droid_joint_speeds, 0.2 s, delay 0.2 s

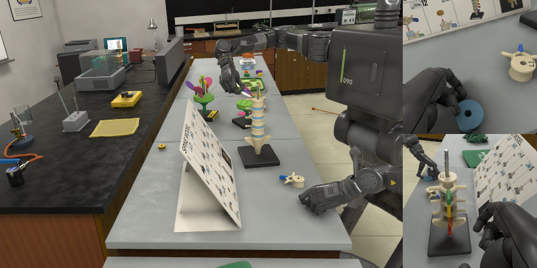R joints 89 107 -94 102 136 -82 -46, 225 -439 230, -36 36 -86, 71 71 0, 31, tips 16 15 107, 16 79 108, 6 44 74, -10 40 66, -22 39 59. L joints 38 57 -86 123 30 -28 61, 264 70 1, -25 -43 -87, -86 50 0, 34, tips 16 -13 109, 16 -81 110, 6 -44 74, -10 -40 66, -21 -39 60. Torso joints 387. Base. Camera 914 698 638, -36 -84 -40, -90 42 -7

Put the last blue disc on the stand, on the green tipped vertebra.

[0.00, 0.00, 0.00, 0.00, 0.00, 0.00, 0.00, 0.67, 0.000, 0.000, 0.000, 0.000, 0.000, 0.000, 0.000, 0.000, 0.000, 0.000, 0.000, 0.000, 0.000, 0.000, 0.000, -0.01, -0.01, 0.00, -0.01, -0.01, 0.01, 0.00, 0.73, 0.000, 0.000, 0.000, 0.000, 0.000, 0.000, 0.000, 0.000, 0.000, 0.000, 0.000, 0.000, 0.000, 0.000, 0.000, 0.000, 0.000, 0.000, 0.00]
